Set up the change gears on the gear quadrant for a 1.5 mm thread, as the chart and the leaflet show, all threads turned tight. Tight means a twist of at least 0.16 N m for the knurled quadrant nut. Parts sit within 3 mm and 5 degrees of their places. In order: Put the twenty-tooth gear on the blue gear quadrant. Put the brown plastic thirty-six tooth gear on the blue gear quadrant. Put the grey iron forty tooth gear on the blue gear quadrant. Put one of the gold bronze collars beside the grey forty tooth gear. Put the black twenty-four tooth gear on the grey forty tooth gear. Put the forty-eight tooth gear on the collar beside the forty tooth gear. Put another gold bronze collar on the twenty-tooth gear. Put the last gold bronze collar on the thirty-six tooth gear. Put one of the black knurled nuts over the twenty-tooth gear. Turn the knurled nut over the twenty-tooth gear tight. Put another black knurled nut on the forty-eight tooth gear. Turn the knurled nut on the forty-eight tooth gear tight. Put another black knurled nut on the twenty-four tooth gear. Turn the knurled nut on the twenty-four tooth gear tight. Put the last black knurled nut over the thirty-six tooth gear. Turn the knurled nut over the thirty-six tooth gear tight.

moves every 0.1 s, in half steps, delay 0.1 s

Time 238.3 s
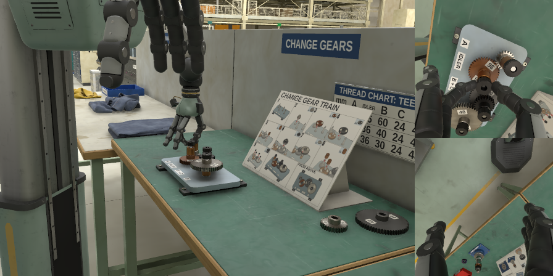C515 R486508347499600500531501595126t500425645i523574647m500574647r477574647e417416336 L489586570500600500588500548021t500521644i523417644m500482646r477422645e457456607

L501502497498620501500
L500502496499620498500e515494500
L499502496499618498500
L499502496500618500500e515496500
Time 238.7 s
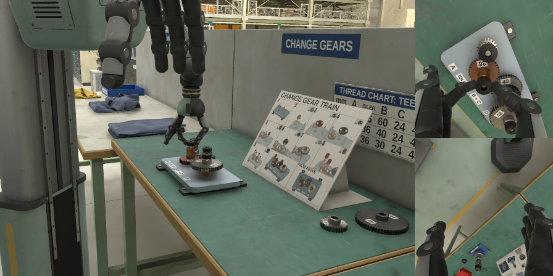C515 R487508347499600500531501595126t500425645i523574647m500574647r477574647e417416336 L490586570500600500593500462021t500521644i523417644m500482646r477422645e460455607

L499502496500616500500
L497502497498612501500t500483494i500496497m500527488
L497502497498576501500t500494498i500498499m500510497e511498500
L495502498500528500500t500501500i500499500m500500501
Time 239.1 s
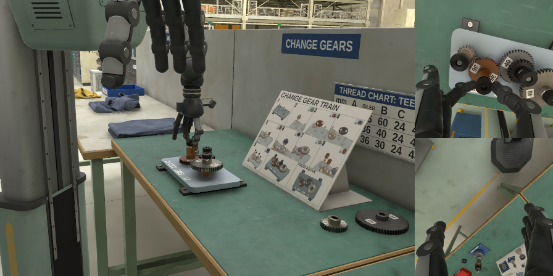C515 R487508347499600500531501595126t500425645i523574647m500574647r477574647e417416336 L490586569500600500543500410022t500521644i523417644m500481646r477422645e463453607

L495502498500464500500m500499500
L496502500500410500500t500501500e492506501
L496500500500388500500t500501500
L497498499500382500500t500504500i500497498m500497499r500495498e483508500
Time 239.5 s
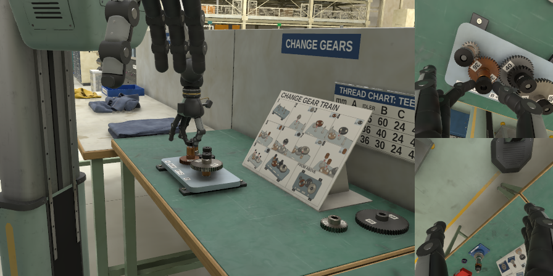C515 R487508347499600500531501595126t500425645i523574647m500574647r477574647e417416336 L490586569500600500582500443027t500523644i523416643m500479647r477422645e461454607

L497500499500382500500t500504500m500496499
L500500500502382499500r500496498e483508500
L498498501502382499500t500501500i500494496m500498500r500493496
L497498499500382500500i500489493m500499501r500487492e485512500
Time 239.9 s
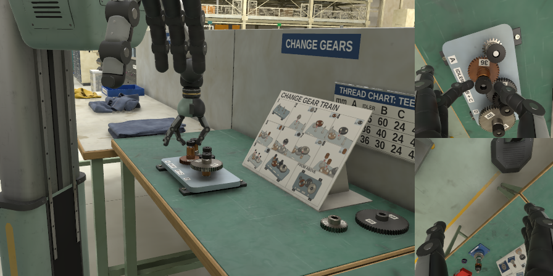C515 R487508347499600500531501595126t500425645i523574647m500574647r477574647e417415336 L490586569500600500596500528034t500526644i523413641m500475646r477417642e458456607

L497500499500382500500t500500501i500489492r500485490
L497500499500390500500i500488490m500500501r500485489e482510499
L497498499500424500500t500496501m500504500
L500498500500464500500m500505500
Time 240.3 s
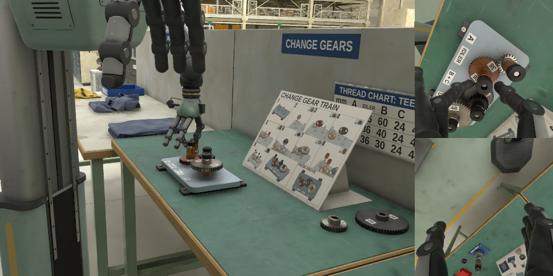C515 R487508347499600500531501595126t500425645i523574647m500574647r477574647e417416336 L490586569500600500551500586033t500526645i523400631m500475647r477400631e455458607

L498500501500490500500t500495500m500505500
L498500501t500496499m500505499
Lt500487496i500502502m500518494r500503503
Lt500480492i500505504m500529487r500506505
Lt500480492i500506505m500530486
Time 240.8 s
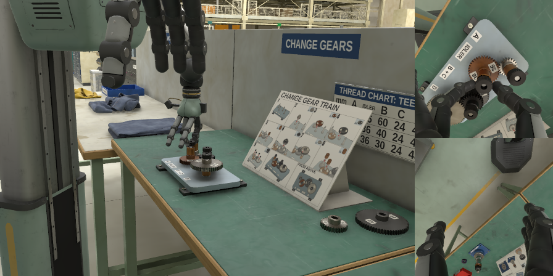C515 R487508347499600500531501595126t500425645i523574647m500574647r477574647e417416336 L490586569500600500547500588023t500522645i523399630m500481646r477399630e455458607

Li500506505m500527488r500506505
L498498501500526500500t500484494i500506505m500523490r500506505
L498498501500574500500t500486495i500507505m500521492r500507505e509496501
L498498501500606500500t500487495i500507504m500520492r500507505
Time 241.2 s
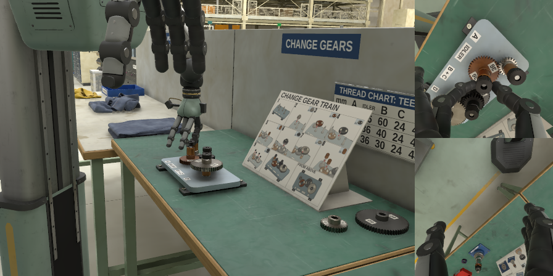C515 R487508347499600500531501595126t500425645i523574647m500574647r477574647e417416336 L490586569500600500560500580022t500521645i523406636m500481646r477406636e456458607

L498498501500616500500t500487496i500507504m500519493e513492501
L498500501500618500500t500488496i500507504m500518493r500505503
L498500501499618498500i500507504m500517493r500503502e511490500
L497498503499618498500t500489497i500506503m500517494
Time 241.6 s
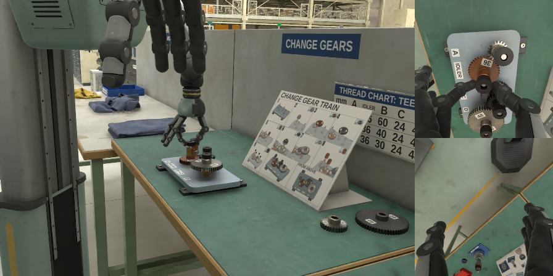C515 R487508347499600500531501595126t500425645i523574647m500574647r477574647e417416336 L490586569500600500600500506022t500521645i523414641m500481646r477413641e459456607

L499498503500618500500i500506503m500516494r500502501e511492500
L499500503500618500500i500505503r500501500
L499500503500616500500t500489496e511494500
L499500503500596500500t500495498i500501500m500508497
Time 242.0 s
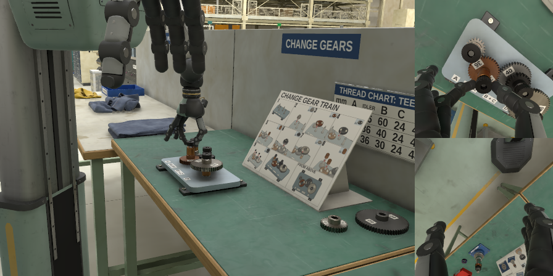C515 R487508347499600500531501595126t500425645i523574647m500574647r477574647e417416336 L490586569500600500568500427023t500521645i523421644m500481646r477415642e462454607

L499498503499554498500t500500499i500498498m500500501r500499500
L499498503499494498500t500501500i500497498m500499500
L498500501500432500500e494504500
L498500501500394500500t500501500m500499499
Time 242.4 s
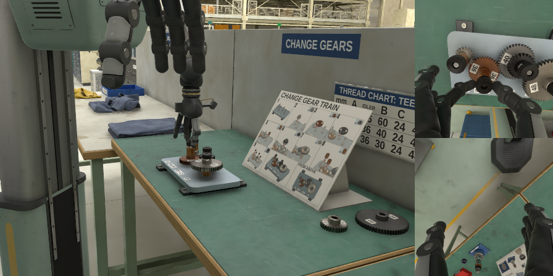C515 R487508347499600500531501595126t500425645i523574647m500574647r477574647e417416336 L490586569500600500560500420026t500523645i523420643m500479647r477414642e462454607

L498500501500384500500m500499500e483510500
L497498499500384500500t500504500i500498499m500495500r500499499
L497498499500384500500i500490495m500496500r500494496e485510500
L497498499500384500500i500488493r500493495
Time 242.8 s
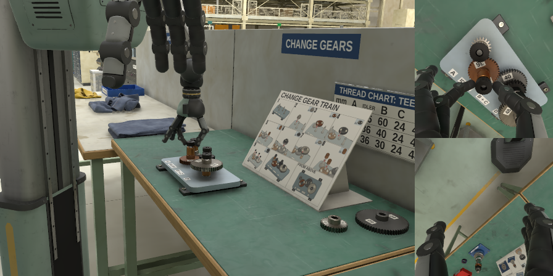C515 R487508347499600500531501595126t500425645i523574647m500574647r477574647e417416336 L490586569500600499599500484031t500525645i523418643m500476647r477414642e459456607

L499500498500382500500i500484490r500491494e485512500
L497500499501380502500i500489492r500493494
L500498500501384502500i500491493r500492493e485512500
L498498501500408500500t500496500i500495495m500504500r500492493
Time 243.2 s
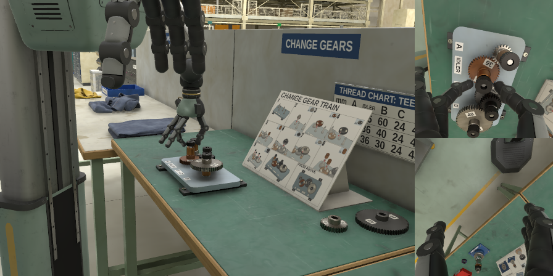C515 R487508347499600500531501595126t500425645i523574647m500574647r477574647e417416336 L490586569500600500575501566035t500527645i523402633m500474647r477405635e456458607

L497500499502446499500t500494500m500505500
L497500499500480500500m500505500
L499498498500494500500t500499500m500501500
L498498501t500492497i500500501m500511496r500502502
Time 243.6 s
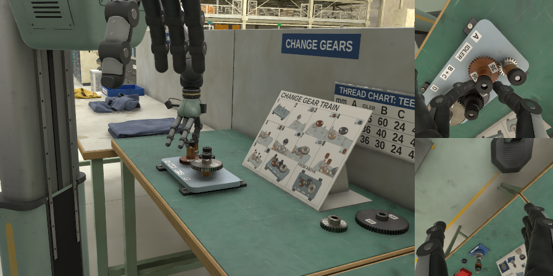C515 R487508347499600500531501595126t500425645i523574647m500574647r477574647e417416336 L490586569500600500546500589026t500523645i523398629m500479647r477398629e455459607

Lt500485494i500503503m500521491r500505504
Lt500480492i500506505m500528487r500506505
Lt500481492i500506505m500528487r500506505
Lt500480491i500506505m500530486r500506505
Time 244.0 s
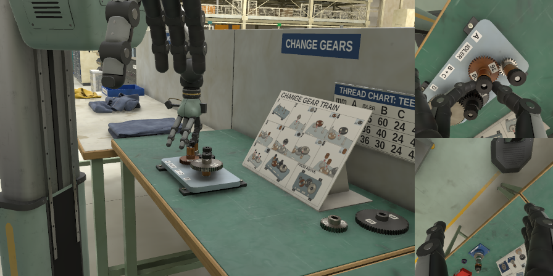C515 R487508347499600500531501595126t500425645i523574647m500574647r477574647e417416336 L490586569500600500546500589022t500521644i523401632m500481645r477402633e455459607

Lt500480492i500506505r500507505
Li500507505m500529487r500507505
Li500507504r500507504
Lt500481492i500507504m500528487r500507504
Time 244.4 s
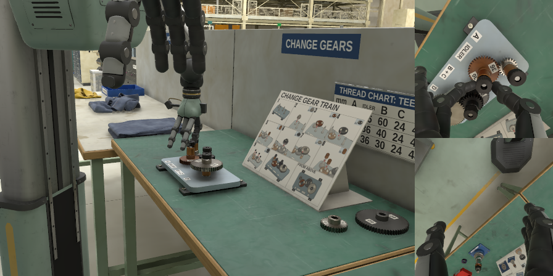C515 R487508347499600500531501595126t500425645i523574647m500574647r477574647e417416336 L490586569500600500546500589022t500521644i523408638m500481645r477410639e455459607

Li500507504r500507504
L496498500500508500500t500482493i500507504m500527488r500507504
L496498501500550500500i500507504e500498500
L496498501500594500500
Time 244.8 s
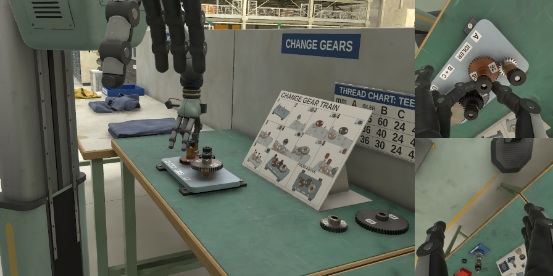C515 R487508347499600500531501595126t500425645i523574647m500574647r477574647e417416336 L490586569500600500552500585022t500521644i523417643m500481646r477418644e455458607

L496498501500614500500i500504502e515488500
L496498501500616500500
L496498501500616500500e509488501
L496498501499616498500
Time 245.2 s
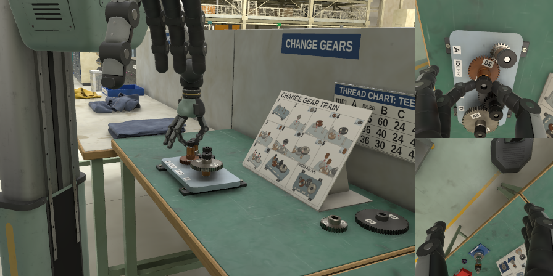C515 R487508347499600500531501595126t500425645i523574647m500574647r477574647e417416336 L490586569500600500598500517022t500521644i523421645m500481646r477420645e459456607

L497498503499618498500i500501500m500526489r500501500e513490499
L497498503500618500500e513494499
L499498503500618500500
L499498503500610500500t500487495m500519492r500501500e513494499
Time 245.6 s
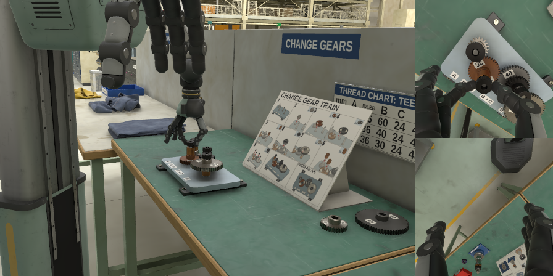C515 R487508347499600500531501595126t500425645i523574647m500574647r477574647e417416336 L490586569500600500576500435022t500521644i523422645m500481646r477421645e463454607

L499498503500576500500t500496499m500507498r500500501
L499498503499524498500t500501500m500499500r500499500
L499498503499462498500
L498498501500410500500e487504501
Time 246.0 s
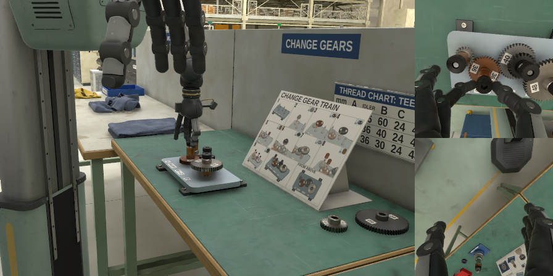C515 R487508347499600500531501595126t500425645i523574647m500574647r477574647e417416336 L490586569500600500551500414026t500523645i523422645m500480646r477421645e463453607

L498498501500386500500t500500499m500499500e483508500
L498500501500382500500t500502500m500497500e483508500
L497500499500382500500t500503500e485514500
L497498499500382500500t500503500
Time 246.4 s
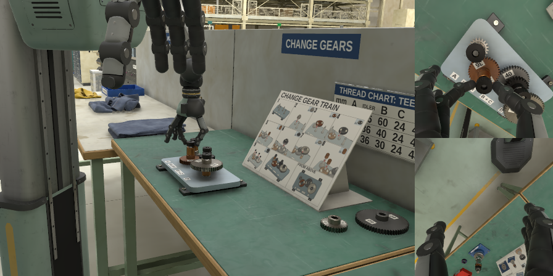C515 R487508347499600500531501595126t500425645i523574647m500574647r477574647e417416336 L490586569500600499596500473029t500524645i523422645m500478646r477421645e459455607

L497498499500384500500t500502500i500494497r500495497e485510500
L497498499501382502500i500485492m500499500r500488493
L499500498500382500500i500483491m500498500r500483489e485512500
L500500500502390499500t500499500i500481487m500501500r500481487
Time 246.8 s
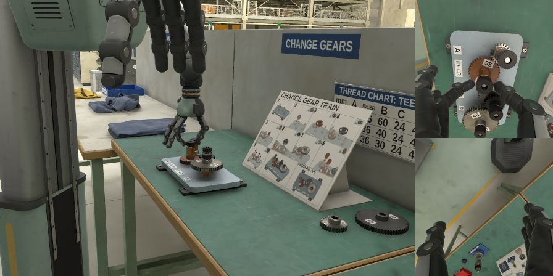C515 R487508347499600500531501595126t500425645i523574647m500574647r477574647e417416336 L490586569500600499575500566033t500526645i523410639m500476646r477410639e456457607

L498498501500426500500t500496500m500504500e489510500
L497498499500466500500
L497500499500488500500t500496500m500504500
Lt500499500m500501500
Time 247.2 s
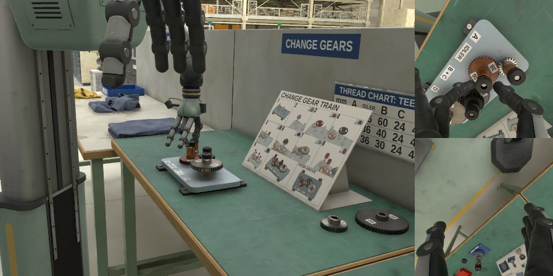C515 R487508347499600500531501595126t500425645i523574647m500574647r477574647e417416336 L490586569500600500547500588027t500524645i523398630m500479646r477398630e455459607

Lt500488496i500502502m500518493r500502502
L498498501500510500500t500477490i500506505m500533483r500505504
L498498501500550500500t500472487m500540477r500506505e504496500
L498498501500592500500t500475488i500506505m500537479r500506505
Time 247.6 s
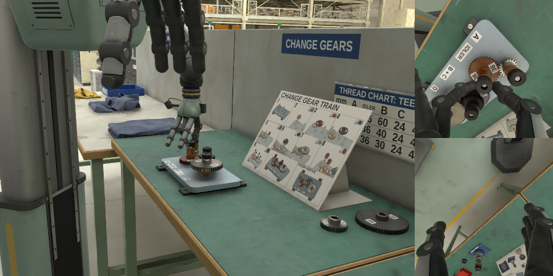C515 R487508347499600500531501595126t500425645i523574647m500574647r477574647e417416336 L490586569500600500553500585022t500521644i523401632m500482645r477401632e455458607

L498498501500612500500t500476489i500506505m500536481r500506505e513492501
L498498501500618500500t500477490i500507505m500534482r500506505
L498498501500618500500t500478491m500533484r500506505e515486500
L498498501500618500500t500479491m500532484
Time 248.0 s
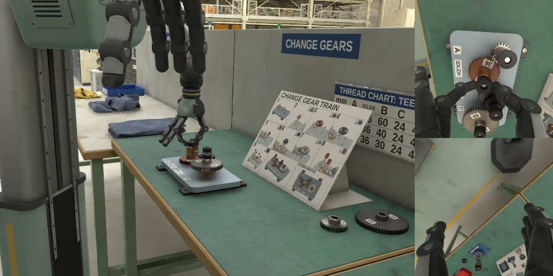C515 R487508347499600500531501595126t500425645i523574647m500574647r477574647e417416336 L490586569500600500599500517021t500521644i523409638m500482645r477407638e459456607

L498498501500618500500i500505503m500531485e511492500
L498498501497616499500t500480492i500505503
L499498503497616499500i500505503m500530485e508492499
L498498501500608500500t500485494m500523490r500499499
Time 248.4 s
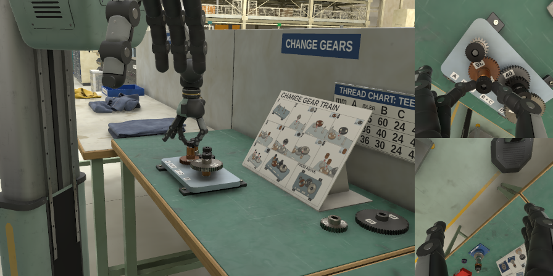C515 R487508347499600500531501595126t500425645i523574647m500574647r477574647e417416336 L490586569500600499575500434021t500521644i523414641m500482646r477412641e462454607

L498498501500574500500t500495498i500499499m500508497r500499500
L498498501500526500500t500500499i500497498m500499500
L498498501499462498500t500501500e489502500
L496498501501410497500e478508500
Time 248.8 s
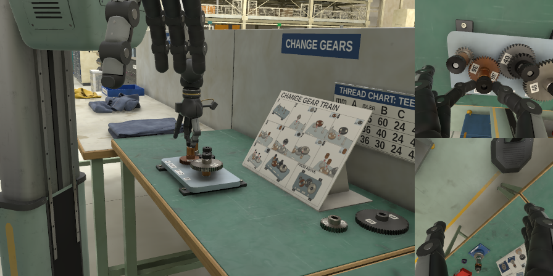C515 R487508347499600500531501595126t500425645i523574647m500574647r477574647e417415336 L490586569500600500544500410025t500522644i523414641m500480646r477413641e463454607

L496500501500386500500t500501500m500500499
L496500500500384500500t500502500m500498500e483510500
L497498499500382500500
L497498499500382500500e485512500
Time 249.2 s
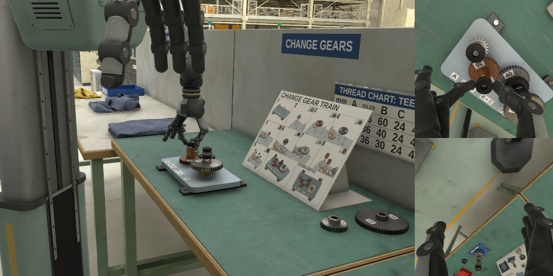C515 R487508347499600500531501595126t500425645i523574647m500574647r477574647e417416336 L490586569500600500596500473028t500525644i523413640m500478646r477412640e459455607

L499500498500382500500t500501500i500496498m500498500r500498499
L499500498500384500500i500491494m500498500r500491494e489512500
L498498501500382500500t500501501i500490492m500498501r500490493e485512500
L498498501500388500500t500500501i500490491m500500501r500489491e480512499
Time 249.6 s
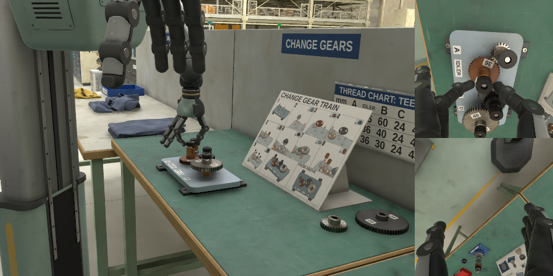C515 R487508347499600500531501595126t500425645i523574647m500574647r477574647e417416336 L490586569500600500582500558031t500525644i523406637m500476646r477407637e456457607

L497500499500426500500t500496501m500504501r500492493
L500500500500466500500t500495500m500505500
L498498501500490500500t500497500m500502500
Lt500492497i500496496m500512496r500501501
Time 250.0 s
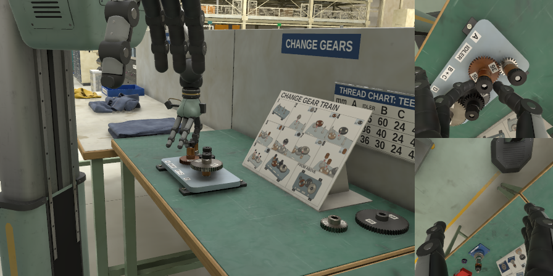C515 R487508347499600500531501595126t500425645i523574647m500574647r477574647e417416336 L490586569500600500547500588026t500523645i523403634m500479647r477398630e455458607

L497500499500500500500t500486495i500499499m500522491r500506505
Lt500481492i500503502m500528487
L498498501500508500500t500483493i500505503m500525489r500506505
L498498501500550500500t500482493i500504503m500525489r500506505e504498500
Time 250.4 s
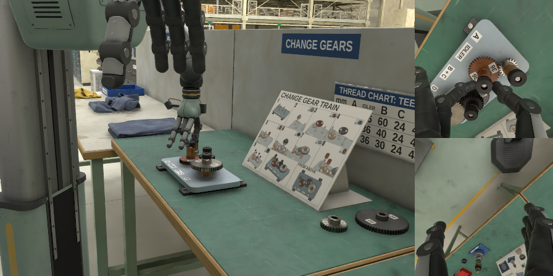C515 R487508347499600500531501595126t500425645i523574647m500574647r477574647e417416336 L490587569500600500547500588022t500521644i523407637m500481646r477403634e455458607

L498498501500594500500i500502501r500507505
L498498501500612500500r500507505e515490500
L498498501500616500500
L496498501500616500500i500498498r500505503e515490500
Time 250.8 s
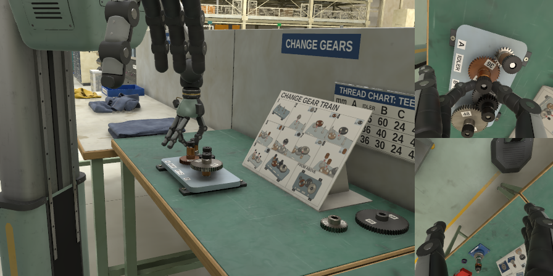C515 R487508347499600500531501595126t500425645i523574647m500574647r477574647e416416336 L490587569500600500592500538022t500521644i523414642m500481646r477410639e458457607

L496498501500618500500
L496498501499618498500e513490499
L499498503499616498500t500483494r500503502e508494499
L499498503500618500500e511494500
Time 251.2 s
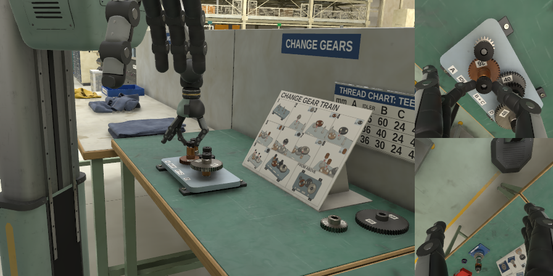C515 R487508347499600500531501595126t500425645i523574647m500574647r477574647e417416336 L490587569500600500588500453022t500521644i523416643m500481646r477414642e462455607

L499498503500612500500t500487496i500496498m500519493
L498498501500574500500t500495499i500498499m500506498r500500499
L498498501500526500500t500500499i500501500m500499500r500498499
L498498501500462500500i500502501e487502501
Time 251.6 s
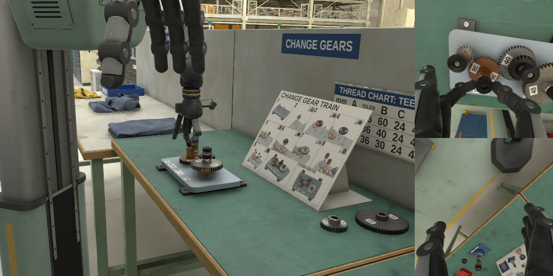C515 R487508347499600500531501595126t500425645i523574647m500574647r477574647e417416336 L490587569500600500541500409024t500522645i523415643m500480646r477416642e464453607

L496498501500410500500t500501500
L496498501500388500500m500499500e483506500
L497500499500382500500t500503500i500496498m500497500r500498498e483512500
L497500499502382499500m500496500r500497498
